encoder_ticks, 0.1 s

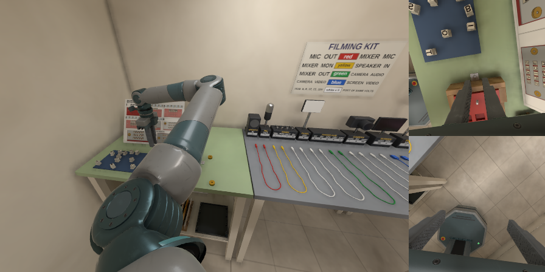R joints 117 29 -90 107 -63 95 -101, 513 -95 257, 0 0 -100, 0 -100 0, 128. L joints 110 36 85 100 75 80 6, 170 775 100, 0 0 -100, 64 77 0, 23. Torso joints 618. Base. Head 60 31. Camera 100 80 527, 43 74 -51, 86 -50 0
3384,2379,1018,3265,1327,3129,898,128,3305,2453,3020,3182,2899,2961,2112,23,618,0,0,2048,2729,2397

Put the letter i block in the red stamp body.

3384,2379,1018,3264,1327,3130,898,128,3317,2567,3009,3081,2905,2954,2095,23,618,0,0,2048,2729,2397
